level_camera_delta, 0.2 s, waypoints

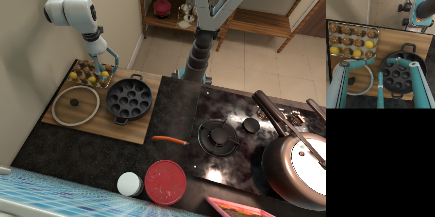R -248 629 509, 0 100 0, 82 0 -57, 45, tips 0 -29 199, 25 15 200, -25 14 199. Base. Camera 759, 2 89 46, 100 -2 0

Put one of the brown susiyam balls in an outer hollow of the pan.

R455537514500501500501t500500500i500500499m500500500 B500500500
